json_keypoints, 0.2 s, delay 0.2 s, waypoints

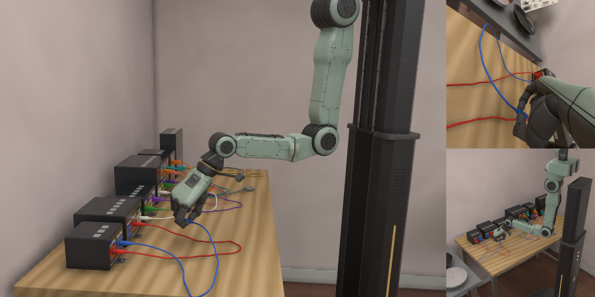R 549 72 65, 10 -33 -94, 79 59 -12, 0, tips 22 43 128, 28 67 131, 8 54 76, -14 51 68. Base. Camera 646 1164 525, -18 -96 -20, -98 18 1
{"arm": {"points": [537.0, 111.8, 177.7, 541.0, 66.3, 66.3, 556.9, 78.2, 63.8], "thumb": [21.7, 42.9, 127.7], "index": [28.1, 67.1, 131.0], "middle": [8.2, 53.6, 76.0], "ring": [-13.7, 51.4, 67.9]}, "base": [0.0, 0.0, 0.000]}

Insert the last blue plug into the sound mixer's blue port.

{"arm": {"points": [572.3, 115.4, 176.5, 584.5, 66.4, 67.2, 595.8, 83.2, 62.9], "thumb": [24.0, 54.2, 122.2], "index": [27.5, 55.2, 123.5], "middle": [8.2, 53.6, 76.8], "ring": [-13.6, 51.5, 67.8]}, "base": [0.2, 0.0, -0.001]}
